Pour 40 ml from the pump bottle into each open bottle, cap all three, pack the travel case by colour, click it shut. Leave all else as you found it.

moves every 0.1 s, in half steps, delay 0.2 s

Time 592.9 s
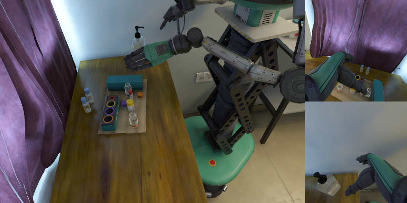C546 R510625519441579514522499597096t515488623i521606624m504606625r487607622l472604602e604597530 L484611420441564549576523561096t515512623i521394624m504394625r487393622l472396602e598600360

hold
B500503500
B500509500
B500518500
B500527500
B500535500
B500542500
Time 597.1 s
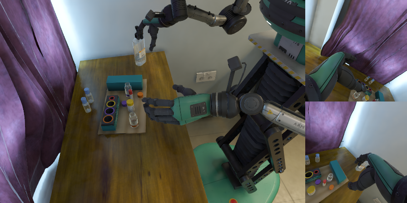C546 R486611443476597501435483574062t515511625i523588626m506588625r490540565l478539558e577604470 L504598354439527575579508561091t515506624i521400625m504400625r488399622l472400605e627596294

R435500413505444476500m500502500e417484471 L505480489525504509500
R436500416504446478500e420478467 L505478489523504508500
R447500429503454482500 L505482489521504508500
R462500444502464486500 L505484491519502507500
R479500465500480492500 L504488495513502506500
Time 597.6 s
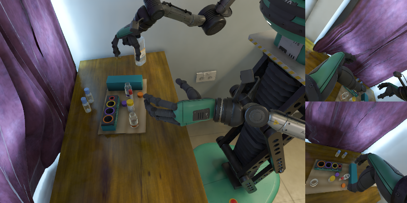C546 R470611423495600499407496537074t515502624i524591626m506591625r490540566l478539559e558600464 L505592352441507580580502559091t515506624i521400625m504400625r488399622l472400605e631597296

hold
hold
hold
hold
hold
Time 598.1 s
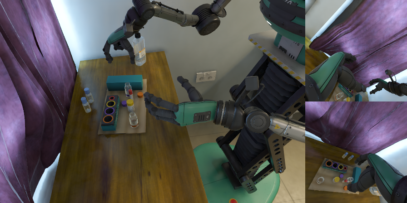C546 R467611417500600499403501525074t515502624i524591626m506591625r490540566l478539559e551598460 L506590351442499581581500558091t515506624i521400625m504400625r488399622l472400605e633597298

hold
R501502498
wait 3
R500502500 L500502500
R500508500e501512496 L500508500e500514506
R500520500e503526490 L500520500e502528509
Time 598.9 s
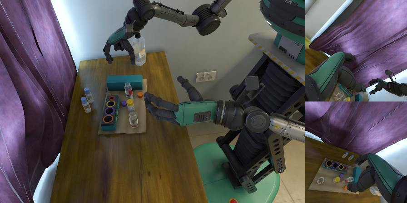C546 R467612417500600499403500525074t515502624i524591626m506591625r490540566l478539559e551598460 L506590351442500581581500558091t515506624i521400625m504400625r488399622l472400605e633597298

R500532500e503542488 L500532500e502540509
R500540500e504548487 L500540500e502546509
R500548500e506552487 L500550500e504550509
R500550500e505552491 L500550500e502548509
R501546498e504550493 L500546500e502548507
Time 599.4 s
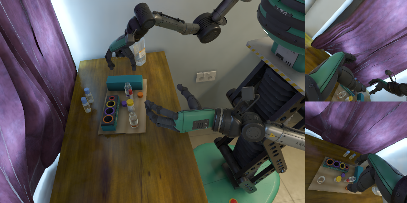C546 R467620417501600499403501525074t515502624i524591626m506591625r490540566l478539559e553606458 L506599351442500581581500558091t515506624i521400625m504400625r488399622l472400605e633605300

R500542500e500548492 L500542500e501546504
R500540500e500548492 L500540500e501544504
R500540500e500546494 L500540500e501544504
R500538500e498546493 L500538500e499542502
R500540500501498498500e498546493 L500538500501500498500e499544502
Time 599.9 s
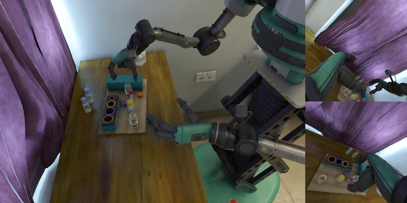C546 R467634417500600499403500525074t515502624i524591626m506591625r490540566l478539559e554622455 L506613351442500581581500558091t515506624i521400625m504400625r488399622l472400605e634620302

R500540500e500548494 L500540500e501544504
R500540500500500500500e500548494 L500542500e501544504
R500540500e500548494 L500540500e501544504
R500542500e500548494 L500540500e501544504
R500542500e500548492 L500542500e501544504
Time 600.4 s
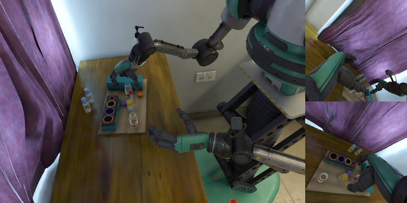C546 R467646417501600499403501525074t515502624i524591626m506591625r490540566l478539559e553635453 L505624351442500581581499558091t515506624i521400625m504400625r488399622l472400605e634632303

R500540500e500548492 L499540502e501542504
R500538500e500548492 L500538500e501542504
R500538500e500548492 L500538500e501542504
R500534500e499548489 L500534500e501542504
R500522500e494546486 L500522500499500502500e500542506
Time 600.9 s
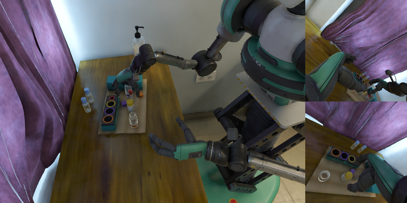C546 R467656417501600499403501525074t515502624i524591626m506591625r490540566l478539559e553646452 L505634351442500581581499558091t515506624i521400625m504400625r488399622l472400605e634642304

R501510498e496532486 L502512501e502528507
R501502498499500502500e500512492 L502502501
R500498500e505500497
hold
hold
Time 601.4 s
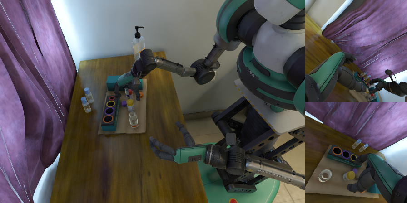C546 R467660417500600499403500525074t515502624i524591626m506591625r490540566l478539559e553655448 L506638351442500581581500558091t515506624i521400625m504400625r488399622l472400605e635650306

hold
R500522506502500499500t500506500i500498500m500496500
R503540513i500497500m500495500
R503546511t500506500m500495500
R501540504t500506500i500497500m500495500
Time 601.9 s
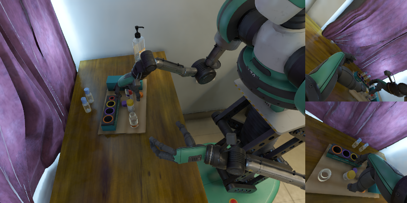C546 R467664419501600500403500525068t515506624i524589626m506588625r490540566l478539559e555656450 L506638351442500581581500558091t515506624i521400625m504400625r488399622l472400605e635650305

R500524500t500505500i500497500m500495500
Rt500505500i500497500m500495500
Rt500504500i500496500m500495500
Rt500504500m500495500
Rt500504500i500496500m500495500
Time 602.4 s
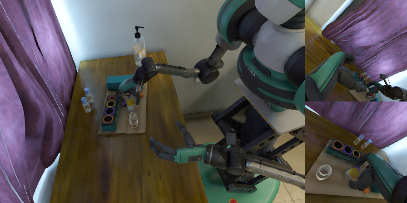C546 R467669419500600500403500525056t515513624i524585626m506582625r490540566l478539559e558657451 L506638351442500581581500558091t515506624i521400625m504400625r488399622l472400605e635650305

Rt500504500i500496500m500495500
Rt500503500i500496500m500495500
Rt500503500i500495500m500495500
Rt500503500i500495500m500495500
Rt500503500i500494500m500495500
